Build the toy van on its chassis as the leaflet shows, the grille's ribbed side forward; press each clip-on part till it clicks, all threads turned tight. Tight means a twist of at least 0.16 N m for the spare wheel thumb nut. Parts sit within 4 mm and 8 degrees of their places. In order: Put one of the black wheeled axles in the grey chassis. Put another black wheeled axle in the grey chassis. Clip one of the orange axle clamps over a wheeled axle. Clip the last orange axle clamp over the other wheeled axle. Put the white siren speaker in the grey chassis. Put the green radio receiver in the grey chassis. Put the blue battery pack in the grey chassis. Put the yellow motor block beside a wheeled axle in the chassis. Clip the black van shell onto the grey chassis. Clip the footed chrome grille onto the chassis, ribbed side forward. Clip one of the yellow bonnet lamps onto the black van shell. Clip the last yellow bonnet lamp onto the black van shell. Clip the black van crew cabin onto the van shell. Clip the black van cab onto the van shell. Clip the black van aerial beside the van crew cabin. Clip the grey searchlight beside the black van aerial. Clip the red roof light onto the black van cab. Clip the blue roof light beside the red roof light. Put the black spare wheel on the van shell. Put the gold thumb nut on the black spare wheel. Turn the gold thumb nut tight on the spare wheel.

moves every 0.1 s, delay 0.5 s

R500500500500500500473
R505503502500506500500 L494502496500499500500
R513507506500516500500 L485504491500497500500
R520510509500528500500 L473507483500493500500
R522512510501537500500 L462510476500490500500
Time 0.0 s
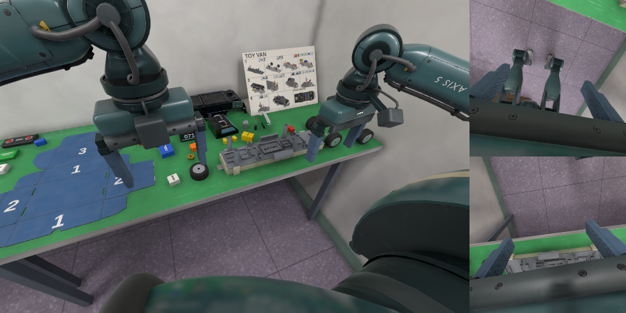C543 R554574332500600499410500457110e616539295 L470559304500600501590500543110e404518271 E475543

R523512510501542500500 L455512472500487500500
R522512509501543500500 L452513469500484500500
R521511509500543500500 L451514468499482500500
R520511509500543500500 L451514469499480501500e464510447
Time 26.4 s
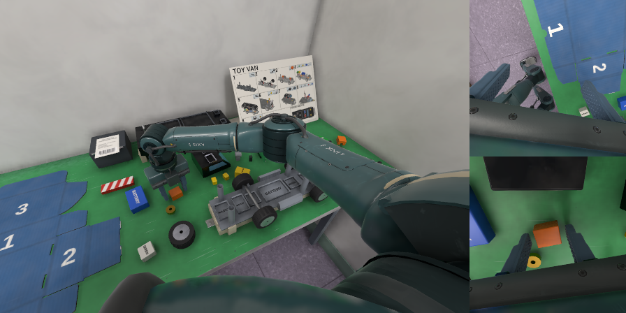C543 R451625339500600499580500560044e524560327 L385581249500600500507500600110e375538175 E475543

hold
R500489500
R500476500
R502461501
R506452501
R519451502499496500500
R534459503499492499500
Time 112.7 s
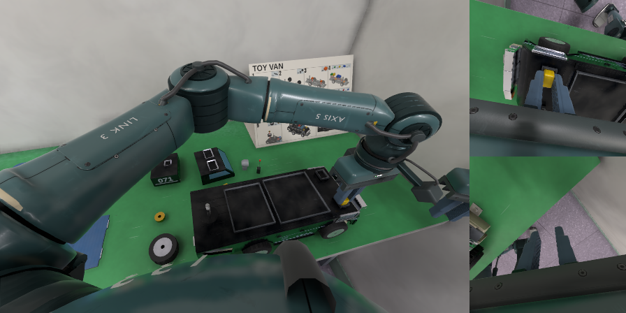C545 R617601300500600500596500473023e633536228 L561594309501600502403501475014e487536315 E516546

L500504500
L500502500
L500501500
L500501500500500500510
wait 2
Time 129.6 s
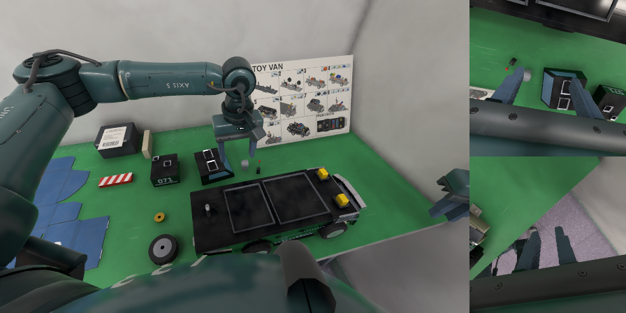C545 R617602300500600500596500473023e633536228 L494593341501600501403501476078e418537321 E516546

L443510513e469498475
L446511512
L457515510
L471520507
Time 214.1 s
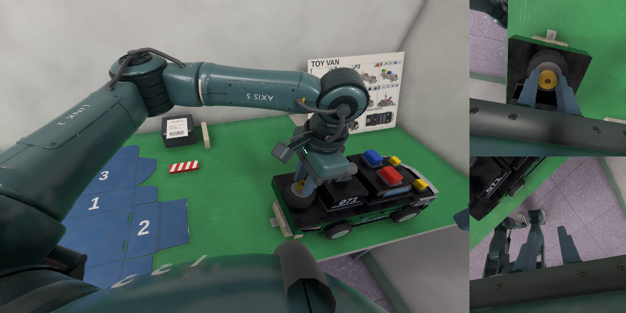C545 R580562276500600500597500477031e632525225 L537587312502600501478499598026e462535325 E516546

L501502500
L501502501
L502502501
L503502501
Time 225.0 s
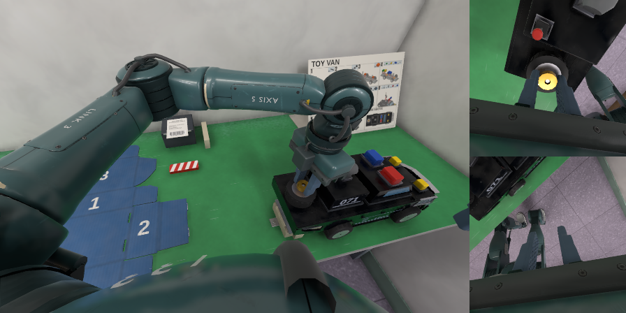C545 R580562276500600500597500477031e632525225 L537587312500600501522501402026e464537324 E516546

hold
hold
L500501500
hold
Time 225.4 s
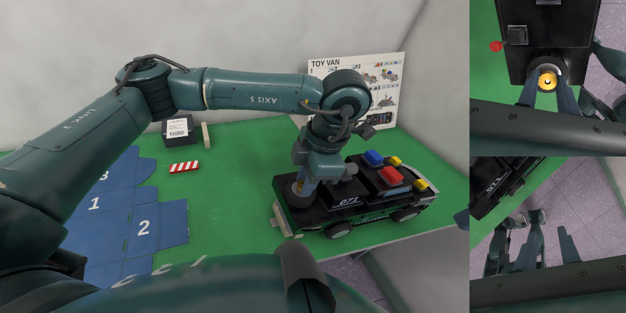C545 R580562276500600500597500477031e632525225 L537588312501600500501500400026e463537324 E516546

hold
L500501500500500500510
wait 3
L500500500499493500500
L500500500500480500500
L500500500500465501500
L500499500500452501500
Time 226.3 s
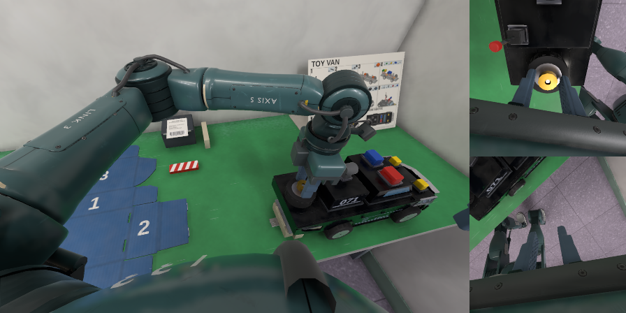C545 R580562276500600500597500477031e632525225 L537588312500600500501500400036e463537324 E516546

L500499500500444501500
L500500500500440500500
L500500500500440500500
L499500500500440501500
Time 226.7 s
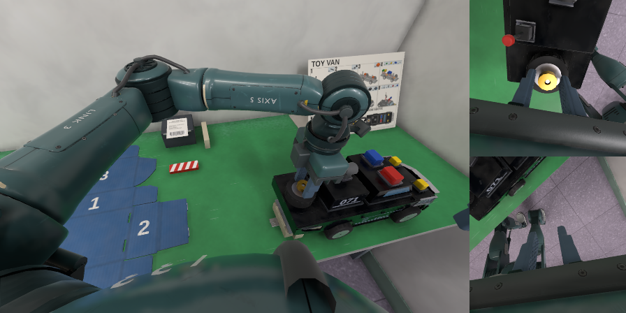C545 R580562276500600500597500477031e632525225 L537588312500600500528500404036e463537324 E516546

L500500500500440501500
L500500500500440500500
L500500500500441500500
L500500500500441501500
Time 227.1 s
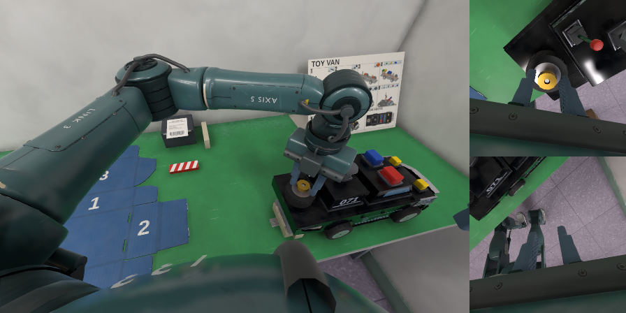C545 R580562276500600500597500477031e632525225 L537588312500600500590500457036e463537324 E516546

L500500500500440501500
L500500500500440501500
L500500500500440500500
L500500500500440500500
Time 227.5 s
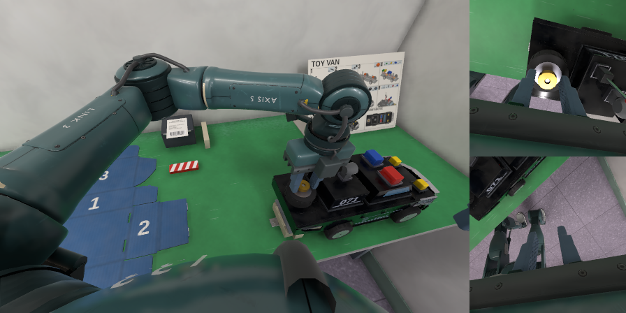C545 R580562276500600500597500477031e632525225 L537588312501600500591500542036e463537324 E516546

L500500500500440501500
L500500500500441501500
L500500500500441501500
L500500500500440501500
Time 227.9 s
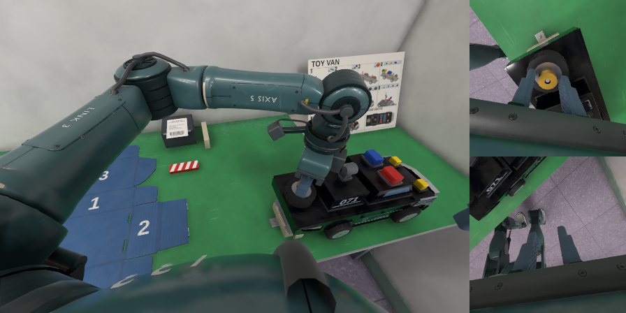C545 R580562276500600500597500477031e632525225 L537588312500600500526500597036e463536324 E516546

L500500500500440501500
L500500499500440501500
L500500500500440501500
L500500500501441501500
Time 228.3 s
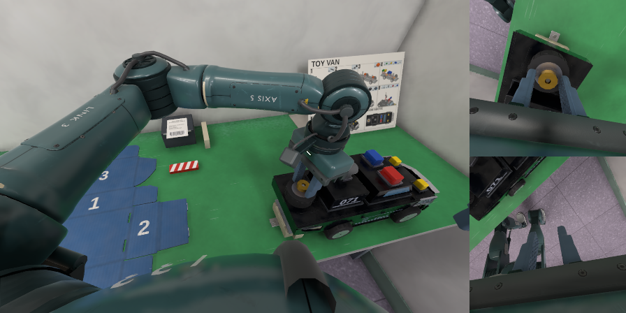C545 R580562276500600500597500477031e632525225 L537588312500600500443500582036e463536324 E516546

L500500500501441501500
L500500500500440500500
L500500500500444500500
L500500500500454500500e499495500
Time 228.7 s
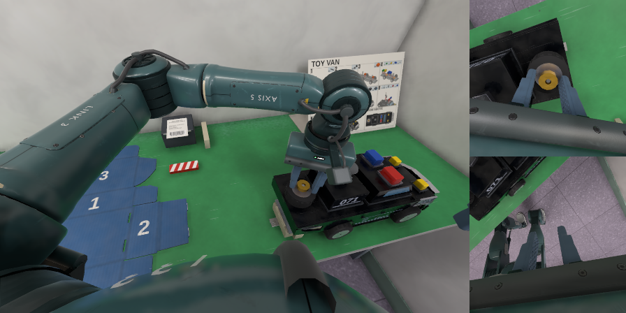C545 R580562276500600500597500477031e632525225 L537588312500600500400500509036e463535324 E516546

L500500500500468500494
L500500500500484500500
L500500500500496501494
hold
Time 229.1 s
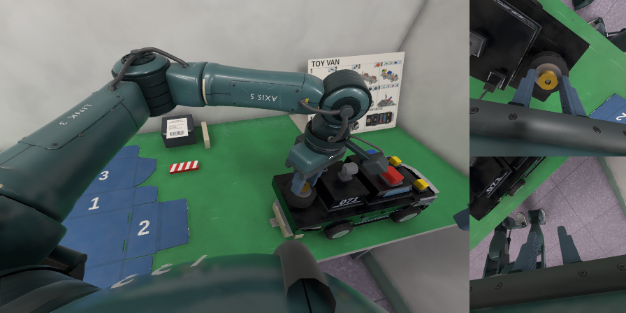C545 R580562276500600500597500477031e632525225 L537588312500600500428500431036e463534324 E516546

L500500500500500500494
hold
L500500500499507500500
L500500500500521500500
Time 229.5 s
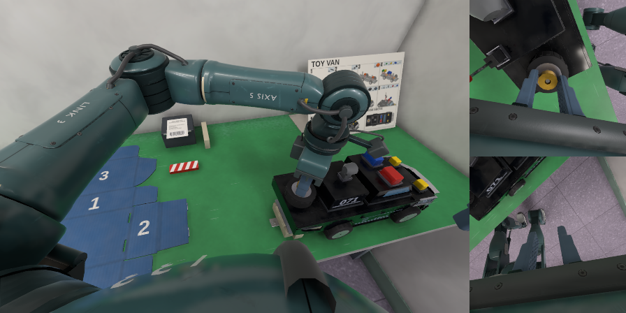C545 R580562276500600500597500477031e632525225 L537588312500600500451500413027e463533324 E516546

L500500500500536499500
L500500500500548499500
L500500500500556499500
L500500500500559499500
L500500500500560499500
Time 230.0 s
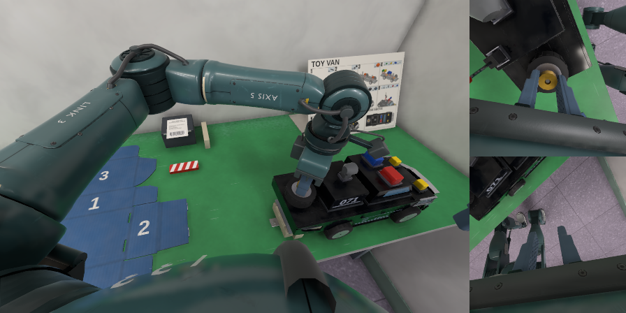C545 R580562276500600500597500477031e632525225 L537588312500600500445500417026e463533324 E516546

L500500500500560499500
L501500500500560499500
L501500500500560499500
L501500500499560499500
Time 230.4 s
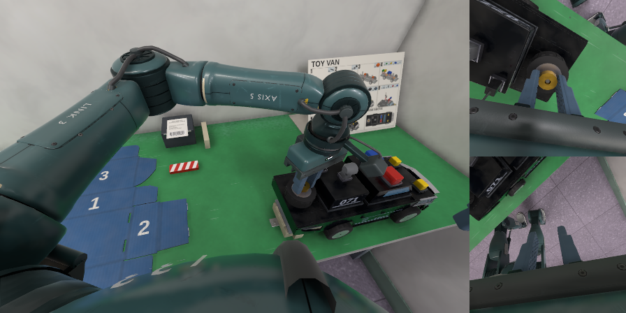C545 R580562276500600500597500477031e632525225 L537588312500600500403500474026e463534324 E516546

L501500500499559499500
L501500500499559498500
L501500500499560498500
L501500500499560499500
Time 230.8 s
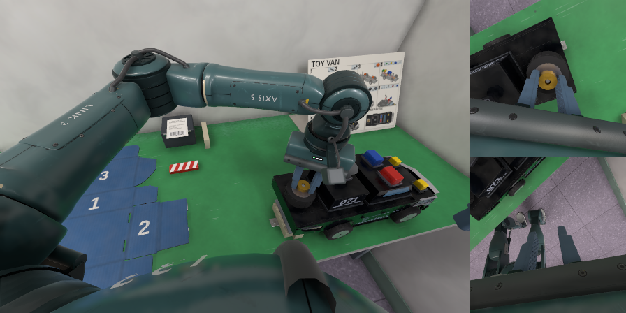C545 R580562276500600500597500477031e632525225 L537588312499600500418499557026e464535324 E516546

L501500500499560499500
L501500500499560499500
L501500499499560499500
L501500499500560499500
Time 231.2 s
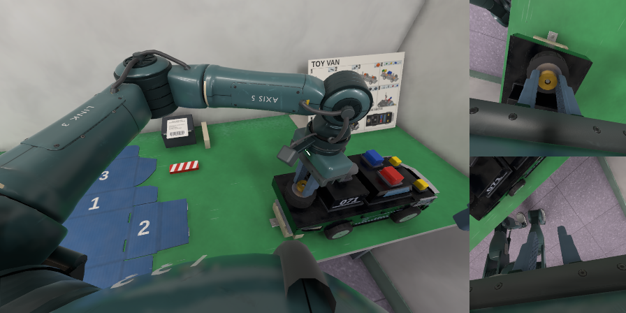C545 R580562276500600500597500477031e632525225 L537588312500600500491500600026e463536324 E516546

L501500499500560499500
L501500499499560499500
L501500499499560499500
L501500499499559499500
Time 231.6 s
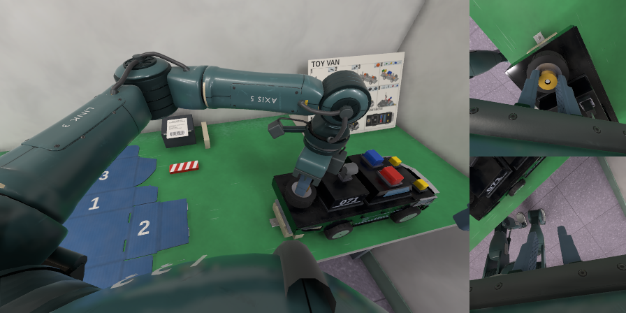C545 R580562276500600500597500477031e632525225 L537588312500600500571500571026e463536324 E516546

L500500499500559499500
L500500499500560499500
L500500499499560499500
L500500499499556499500
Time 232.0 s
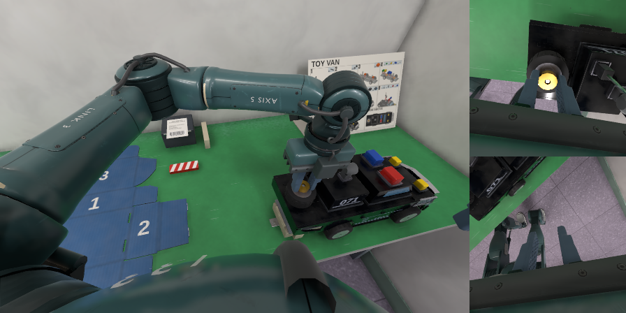C546 R580562276500600500597500477031e632525225 L537588312500600500600500491026e463537324 E516546

L500500500499546499500
L500500500499532499500
L500500500500516500500
hold
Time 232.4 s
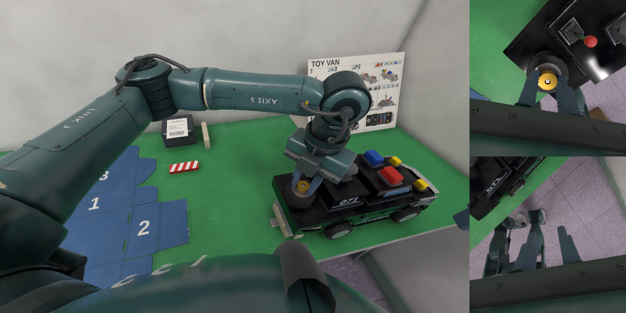C546 R580562276500600500597500477031e632525225 L537588312500600501558501418026e463537324 E516546

hold
L500500500500500500510
hold
hold
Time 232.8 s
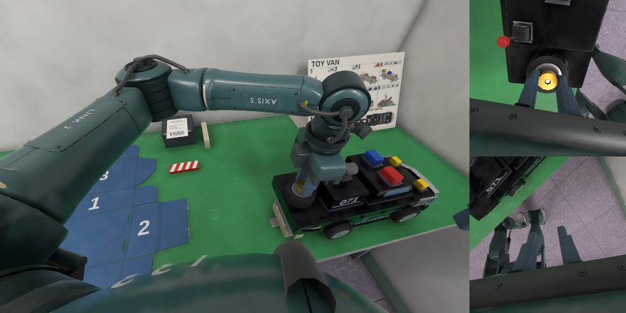C545 R580562276500600500597500477031e632525225 L537588312501600500503500400026e463537324 E516546

hold
L500500500500498500500
L500500500500486500500
L500500500500472500500
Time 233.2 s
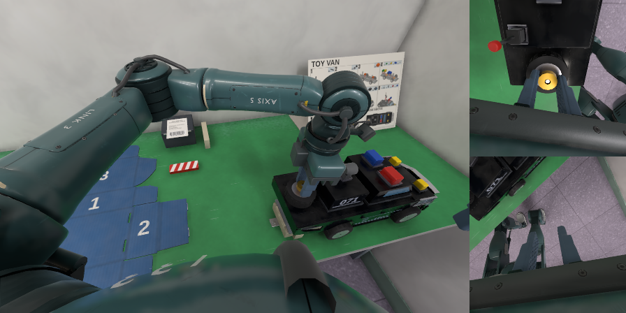C545 R580562276500600500597500477031e632525225 L537588312500600500501500400036e463537324 E516546

L500500500500458500500
L500500500500447501500
L500500500500441501500
L500500500500440500500
